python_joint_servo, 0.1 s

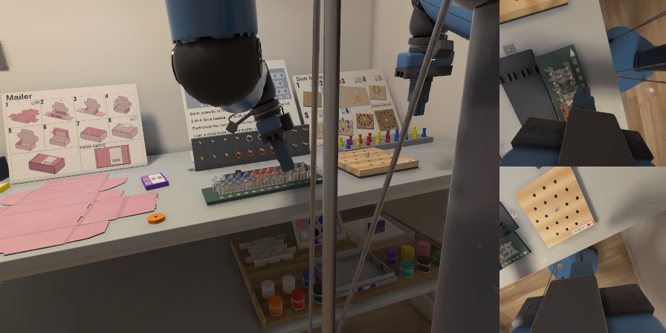R joints -5 -2 119 -1 -109 5, 435 -187 163, 14 0 -99, 0 -100 0, 2. L joints -6 -1 97 18 -97 -93, 412 113 58, -6 -31 -95, -98 18 1, 1. Torso joints 755. Base. Camera -223 172 250, 96 4 -28, 2 -100 -8
right.servo_j([-0.090, -0.036, 2.071, -0.015, -1.895, 0.081])
right.gripper.move(0.002)
left.servo_j([-0.097, -0.023, 1.694, 0.321, -1.699, -1.621])
left.gripper.move(0.001)
torso.move(0.755)
base.move(0.000, 0.000, 0.000)

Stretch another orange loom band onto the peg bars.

right.servo_j([-0.091, -0.035, 2.070, -0.016, -1.895, 0.082])
right.gripper.move(0.006)
left.servo_j([-0.041, -0.016, 1.663, 0.401, -1.705, -1.681])
left.gripper.move(0.005)
